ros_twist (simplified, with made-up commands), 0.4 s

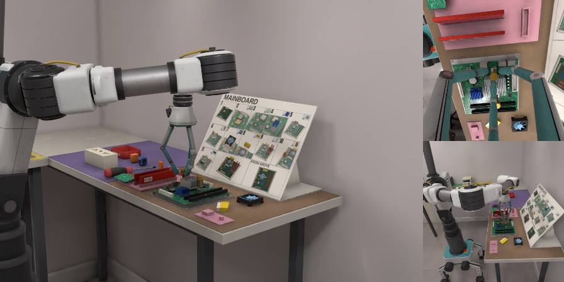R 527 -127 61, 0 0 -100, 78 -63 0, 25, tips 0 -19 199, 17 10 200, -16 9 199. Base. Camera -540 -1380 510, 67 71 -21, 73 -69 0

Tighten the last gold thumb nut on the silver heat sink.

twist: {linear: {x: -0.001, y: 0.001, z: -0.001}, angular: {x: 0.01, y: 0.00, z: 2.07}}
gripper: {position: 0.019}
thumb: {thumb_x: 0.000, thumb_y: 0.010, thumb_z: 0.000}
index: {index_x: -0.010, index_y: -0.006, index_z: 0.000}
middle: {middle_x: 0.008, middle_y: -0.002, middle_z: 0.000}
cmd_vel: {linear: {x: 0.000, y: 0.000}, angular: {z: 0.000}}
